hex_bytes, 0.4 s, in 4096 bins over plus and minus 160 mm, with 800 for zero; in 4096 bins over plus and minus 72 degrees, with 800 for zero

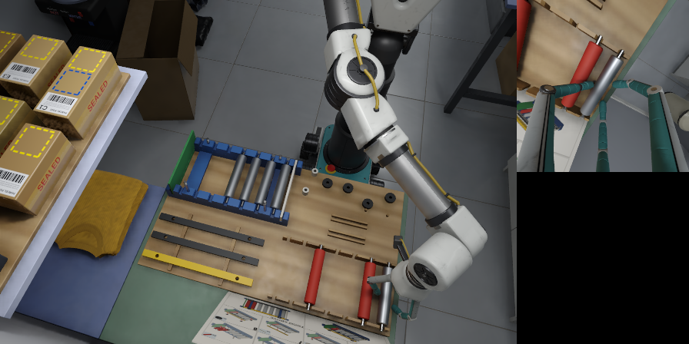R 307 949 187, 0 100 0, 96 0 -27, 43, tips 0 -28 199, 25 14 200, -24 14 200. Base. Camera 1765, -1 87 49, 100 2 0

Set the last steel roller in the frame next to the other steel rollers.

7FE80183C800800800C07800800800800800800800800800800800800
